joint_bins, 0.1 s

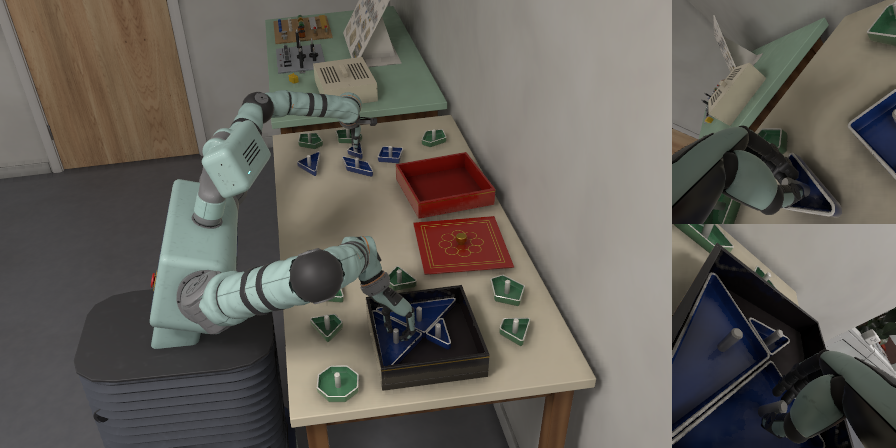R joints 142 66 -121 127 107 -93 149, 506 -205 853, -10 -5 -99, 80 -60 -5, 19, tips 13 23 104, 18 55 105, 3 55 106. L joints 118 98 -122 69 99 -74 104, 527 693 838, 0 0 -100, -15 -99 0, 6, tips 13 -28 104, 17 -45 104, 4 -48 105. Torso joints 101. Base. Camera 341 -1302 1924, 4 82 -57, 99 -10 -7

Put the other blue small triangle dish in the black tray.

133 131 130 126 134 126 121 68 128 127 128 128 129 128 128 129 128 133 130 131 128 129 119 129 0 128 128 128 128 128 128 128 128 128 128 128 128 128
